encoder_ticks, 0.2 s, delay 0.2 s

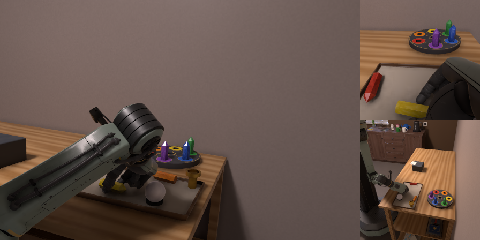R joints 26 6 115 44 -98 -3, 531 -10 823, -9 57 -82, 99 10 -4, 15, tips 19 32 148, 21 79 149, 8 53 81, -13 50 71. Torso joints 547. Base. Camera 104 -469 1098, 82 54 -16, 56 -83 7
2339,2114,3361,2551,933,2017,15,19,32,148,21,79,149,8,53,81,-13,50,71,547,0,0,2048

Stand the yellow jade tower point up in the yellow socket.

2350,2132,3328,2569,918,1978,18,19,32,148,20,84,150,8,53,81,-13,50,72,547,0,0,2048
